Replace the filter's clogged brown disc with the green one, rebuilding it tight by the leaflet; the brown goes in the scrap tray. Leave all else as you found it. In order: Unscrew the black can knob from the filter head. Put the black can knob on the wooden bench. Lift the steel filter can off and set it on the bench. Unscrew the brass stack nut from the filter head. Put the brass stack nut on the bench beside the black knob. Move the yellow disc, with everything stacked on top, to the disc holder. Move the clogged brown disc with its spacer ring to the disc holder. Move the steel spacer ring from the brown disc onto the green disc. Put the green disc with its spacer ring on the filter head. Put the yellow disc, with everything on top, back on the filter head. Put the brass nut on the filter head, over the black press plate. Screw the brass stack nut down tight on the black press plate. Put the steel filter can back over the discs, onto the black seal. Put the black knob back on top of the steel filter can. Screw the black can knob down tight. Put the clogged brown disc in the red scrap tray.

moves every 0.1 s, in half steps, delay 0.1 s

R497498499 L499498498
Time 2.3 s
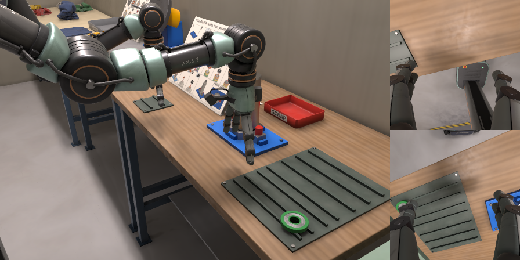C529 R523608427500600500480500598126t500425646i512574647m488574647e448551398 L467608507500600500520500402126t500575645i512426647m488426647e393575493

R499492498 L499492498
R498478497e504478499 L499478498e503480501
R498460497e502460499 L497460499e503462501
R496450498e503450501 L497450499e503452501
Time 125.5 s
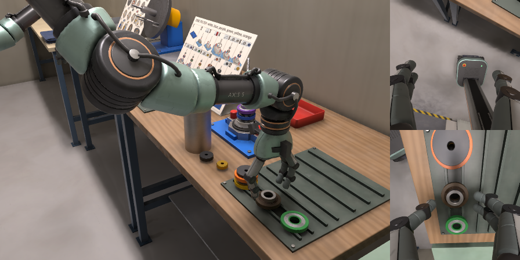C529 R538625407500600500587500550064t500459645i512539646m488539646e471544370 L389595548500600500576500435126t500575645i512426647m488426647e339563492

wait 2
Rt500498501i500502501m500502501
Rt500490503i500511502m500511502
R497498499t500479503i500522502m500522502
Rt500471500i500525501m500525501
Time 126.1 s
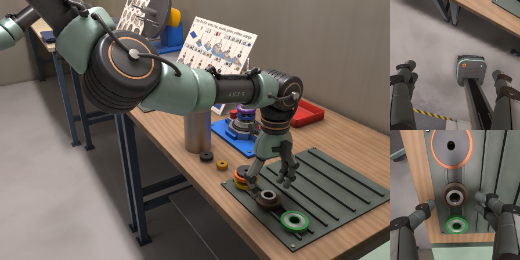C529 R538625406500600500587500550070t500456646i512543647m488543648e471544370 L389595548500600500576500435126t500575645i512426647m488426647e339563492

Rt500479498i500523498m500523498
Rt500488498i500515498m500515498
Rt500494498
Ri500503499m500503499
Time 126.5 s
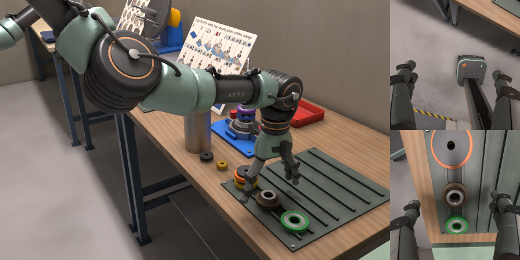C529 R538625406500600500587500550126t500428647i512571647m488571648e471544370 L389595548500600500576500435126t500575645i512426647m488426647e339563492

hold
Rt500508500i500491500m500491500
Rt500512500i500488500m500488500
Rt500511500i500489500m500489500
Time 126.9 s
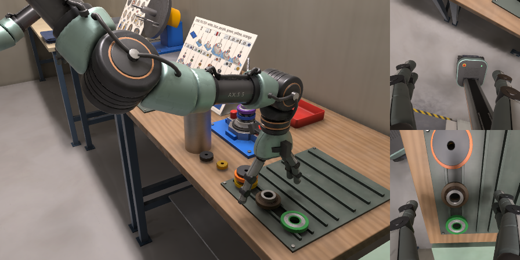C529 R538625406500600500587500550126t500427646i512572647m488572647e471544370 L389595548500600500576500435126t500575645i512426647m488426647e339563492

Rt500508499i500490499m500490499
Rt500507499i500489499m500490499
Rt500506500i500489500m500490500
Rt500506500i500488500m500488500
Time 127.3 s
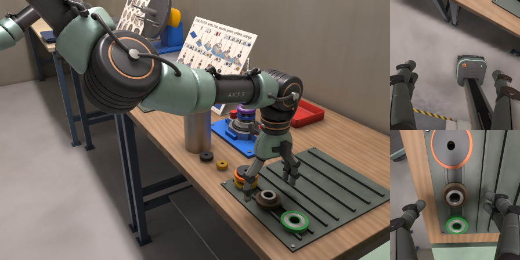C529 R538625406500600500587500550099t500440646i512556647m488556647e471544370 L389595548500600500576500435126t500575645i512426647m488426647e339563492

Rt500507500i500487495m500488496
Rt500508500i500488492m500488493
Rt500508500i500487485m500487486
Rt500509497i500490488m500488487
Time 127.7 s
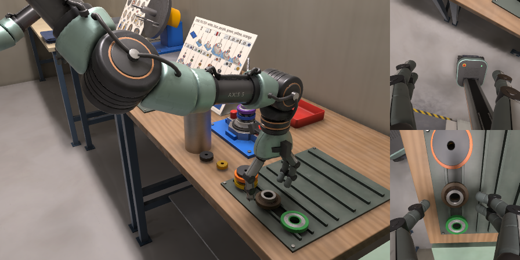C529 R538625406500600500587500550075t500448646i512540642m488541643e471544370 L389595548500600500576500435126t500575645i512426647m488426647e339563492

Rt500509493i500497493m500497493
Rt500509490i500497498m500497497
Rt500512487
Rt500513496i500495499m500497499
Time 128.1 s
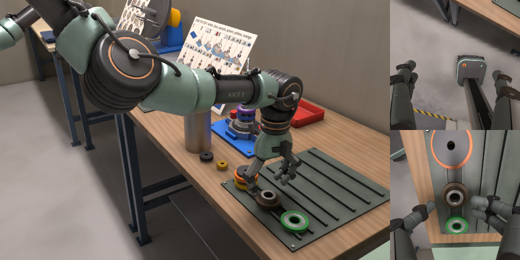C529 R538625406500600500587500550054t500460639i512531631m488532632e471544370 L389595548500600500576500435126t500575645i512426647m488426647e339563492

Rt500498501i500499499m500499499
Rt500498499
Rt500499495
Rt500503495i500501500
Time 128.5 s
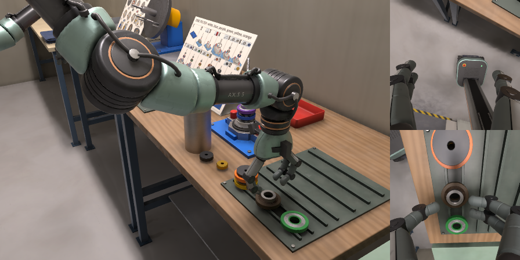C529 R538625406500600500587500550046t500466635i512529630m488529631e471544370 L389595548500600500576500435126t500575645i512426647m488426647e339563492

Rt500506499i500495499m500495499
Rt500502499i500500501m500500501
Rm500501500
R497500499
R496506498m500501500
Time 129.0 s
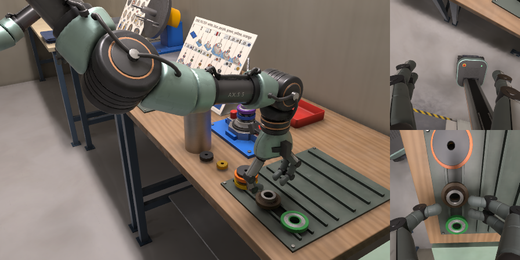C529 R538625406500600500587500550041t500470630i512528631m488528631e471544370 L389595548500600500576500435126t500575645i512426647m488426647e339563492

R496510498i500501500
R497512499
R497512499
R497512499
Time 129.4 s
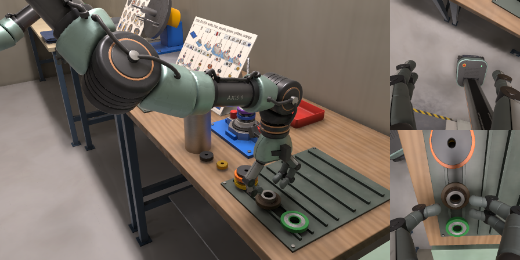C529 R538627406500600500587500550043t500470629i512529631m488529631e470544371 L389595548500600500576500435126t500575645i512426647m488426647e339563492

R497512499500500500500
R497512499
R497512499
R497510499
